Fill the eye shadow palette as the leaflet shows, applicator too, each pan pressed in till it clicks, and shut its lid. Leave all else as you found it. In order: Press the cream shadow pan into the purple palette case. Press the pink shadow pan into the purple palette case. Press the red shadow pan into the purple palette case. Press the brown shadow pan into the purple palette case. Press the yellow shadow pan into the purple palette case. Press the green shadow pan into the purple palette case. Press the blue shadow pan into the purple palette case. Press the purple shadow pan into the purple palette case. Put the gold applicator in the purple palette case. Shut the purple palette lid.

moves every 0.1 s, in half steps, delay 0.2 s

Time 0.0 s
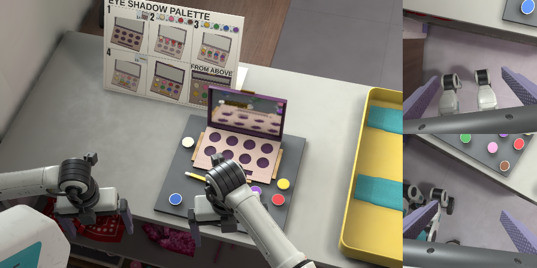C556 R495798382500600500600500506128e533745319 L417818398500600500600500505128e344763390

hold
B505500502
B518500508
B533500515
B545501521
B551501523
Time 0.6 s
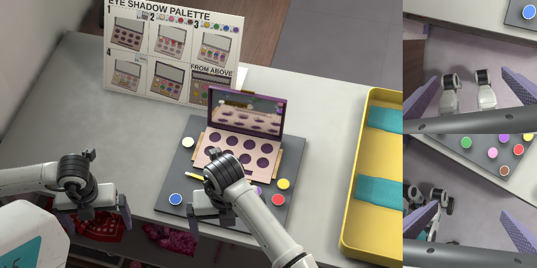C556 R493797388500600500600500507128e533745324 L415818403500600501600500507128e343763393

R499500501 B550501522
B542501519
B528501513
B512500506
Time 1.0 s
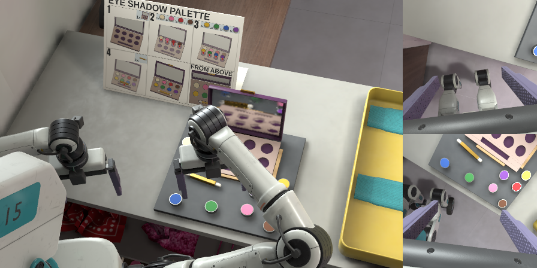C556 R486798414500600500599500513128e529745354 L408818423500600500599500513128e335763410

hold
hold
hold
hold
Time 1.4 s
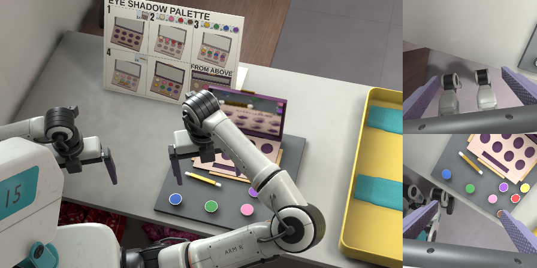C556 R483797423500600500599500516128e528745365 L404818431500600500599500516128e332763416

R500500500
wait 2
R494510517500518500460
R484520536500538500460
R473530557500550500460
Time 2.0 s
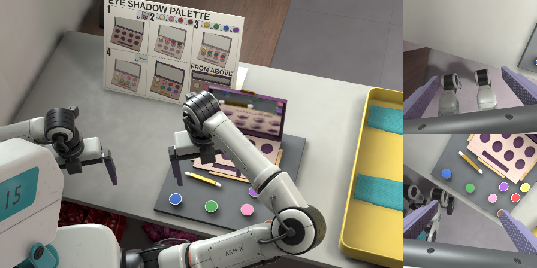C556 R483797423500600500599500516128e528745364 L404818431500600500599500516128e332763415

R467538573500558500500
R465544580501560501460
R465544580504560502460
R465542580503562500475e455486576
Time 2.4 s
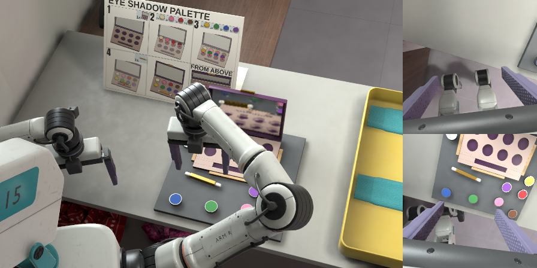C556 R478804434501600499598499479094e520735373 L404818431499600500599501516128e332763415

R464542582503562500500e468512583
R464544582504560502500e475528582
R467544579504560502500e478536580
R472548579504562502500e478544577
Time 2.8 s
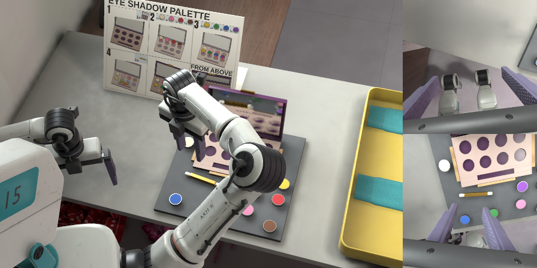C556 R471813450501600499581498442050e509731391 L404818431499600500599500516128e332763415

R479554578501562501500e477548570
R495564572501562501500e475542558
R507570561503560500500e475532544
R509560540503554500500
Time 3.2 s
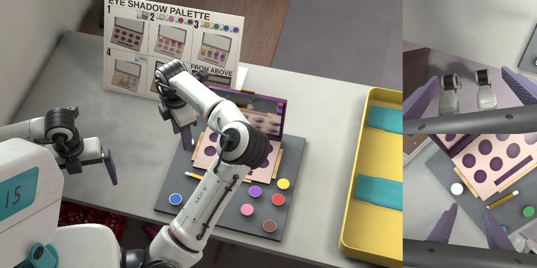C556 R464825469500600499541499409050e503740409 L404818431499600500599500516128e332763415

R506546522503544500500
R505524509503524500500
R501506501503508500500
hold
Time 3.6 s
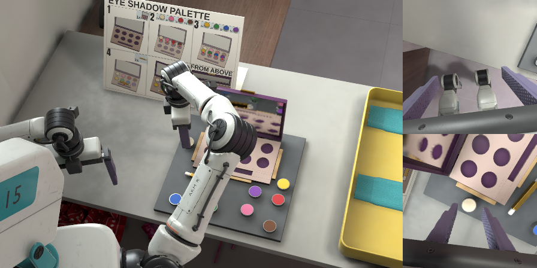C556 R465838479500600499501499400050e497746417 L404818431500600500599500516128e332763415

hold
R503514500
R503526500
R503526500
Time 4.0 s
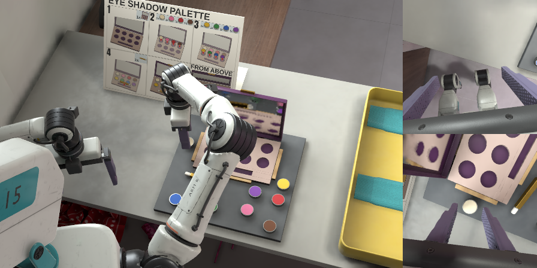C556 R465839479500600500497500400050e498746416 L404818431500600500599500516128e332763415

R500518500500500500460
R500508500500500500460
R500502500500500500460
hold
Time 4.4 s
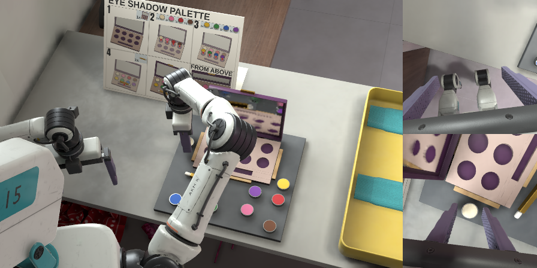C556 R466844479500600500497500400050e498748418 L404818431500600500599500516128e332763415

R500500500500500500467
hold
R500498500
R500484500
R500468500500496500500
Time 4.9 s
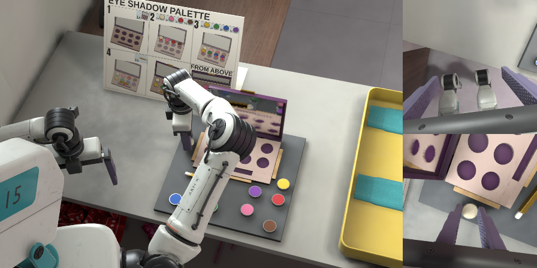C556 R466844479500600500497500400032e498748418 L404818431500600500599500516128e332763415

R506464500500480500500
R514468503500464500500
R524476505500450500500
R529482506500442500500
